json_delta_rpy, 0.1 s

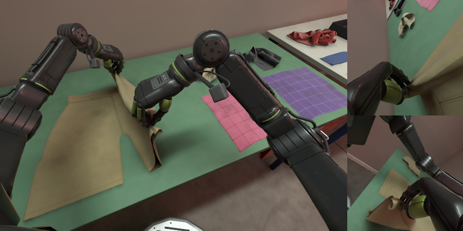R 349 97 1034, -6 18 -98, -38 90 19, 0, tips 16 41 123, 21 56 126, 4 55 125, -13 50 122, -28 52 109. L 669 323 941, 20 23 -95, -65 76 4, 3, tips 15 -39 123, 22 -57 126, 3 -56 125, -13 -51 121, -27 -52 109. Base. Head 6 51. Camera 100 10 1376, 63 7 -78, 11 -99 0

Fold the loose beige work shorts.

{"right": {"position": {"x": -4.9, "y": 9.9, "z": 10.4}, "rotation": {"roll": 0.8, "pitch": 0.3, "yaw": 0.0}}, "left": {"position": {"x": -2.4, "y": 5.1, "z": 4.2}, "grip": 0.00}}
